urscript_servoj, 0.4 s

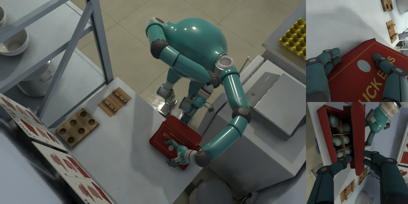R joints 159 7 -87 75 -106 94 -76, 493 219 185, 80 -6 -59, 59 -5 80, 26, tips 0 -22 145, 12 22 146, -12 21 146. L joints 122 71 -86 60 -38 79 -111, 648 225 89, 4 -66 -75, -56 -64 53, 80, tips 0 49 146, 12 -48 146, -12 -48 147. Torso joints 331. Base. Camera 1022 332 1376, -39 -23 -89, -56 83 4
servoj([2.7741, 0.1235, -1.5128, 1.3115, -1.8414, 1.6365, -1.3214]) # right
rq_move(202) # right
set_thumb([0.000, -0.022, 0.145]) # right
set_index([0.012, 0.022, 0.146]) # right
set_middle([-0.012, 0.021, 0.146]) # right
servoj([2.1368, 1.2454, -1.5028, 1.0518, -0.6621, 1.3797, -1.9312]) # left
rq_move(92) # left
set_thumb([0.000, 0.049, 0.146]) # left
set_index([0.012, -0.048, 0.146]) # left
set_middle([-0.012, -0.048, 0.147]) # left
set_torso([0.331])
set_base([0.000, 0.000, 0.0000])

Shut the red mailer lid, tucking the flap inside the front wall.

servoj([2.7325, 0.1156, -1.5434, 1.3621, -1.8675, 1.6165, -1.2670]) # right
rq_move(201) # right
servoj([2.1369, 1.2466, -1.5034, 1.0567, -0.6654, 1.3765, -1.9324]) # left
rq_move(94) # left
set_base([0.000, 0.000, 0.0001])
